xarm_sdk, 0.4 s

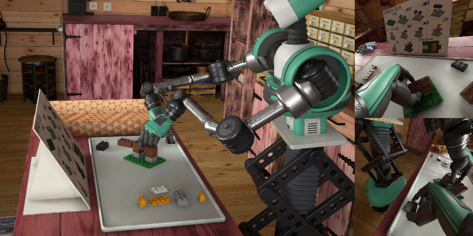R 434 -270 29, -33 -8 -94, -20 98 -1, 17, tips 15 24 125, 15 68 126, 6 43 74, -10 40 66, -21 39 60. L 537 -89 67, 27 -23 -94, -67 -74 -2, 14, tips 16 -27 124, 15 -67 125, 7 -45 63, -10 -43 56, -22 -42 51. Base. Camera 556 1507 711, -8 -95 -32, -100 7 4
right.set_servo_cartesian([434.0, -270.2, 28.8, -179.3, -20.1, -168.4])
right.set_gripper_position(149)
right.move_thumb(15.3, 23.7, 124.7)
right.move_index(15.0, 67.7, 126.1)
right.move_middle(6.2, 43.3, 74.0)
right.move_ring(-9.7, 40.0, 66.3)
right.move_little(-20.9, 39.4, 59.6)
left.set_servo_cartesian([536.7, -89.1, 67.2, -179.0, -20.7, -42.6])
left.set_gripper_position(120)
left.move_thumb(16.3, -27.5, 123.8)
left.move_index(15.3, -67.4, 124.9)
left.move_middle(6.5, -44.8, 62.9)
left.move_ring(-10.0, -43.3, 55.6)
left.move_little(-21.8, -41.9, 50.9)
base.move(0.0, 0.0, 0.0)

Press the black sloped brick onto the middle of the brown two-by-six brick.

right.set_servo_cartesian([435.7, -270.2, 27.5, -179.4, -20.2, -168.4])
right.set_gripper_position(4)
right.move_thumb(18.1, 54.8, 113.4)
right.move_index(20.3, 37.1, 113.4)
right.move_middle(6.2, 43.3, 71.0)
right.move_ring(-9.7, 40.0, 62.5)
right.move_little(-20.9, 39.4, 56.6)
left.set_servo_cartesian([536.8, -89.1, 47.2, -179.4, -19.9, -42.5])
left.set_gripper_position(0)
left.move_thumb(18.2, -56.7, 113.0)
left.move_index(20.0, -38.2, 113.8)
left.move_middle(6.5, -44.5, 63.1)
left.move_ring(-10.2, -43.5, 55.4)
left.move_little(-21.5, -41.9, 51.0)
base.move(0.1, 0.0, 0.0)
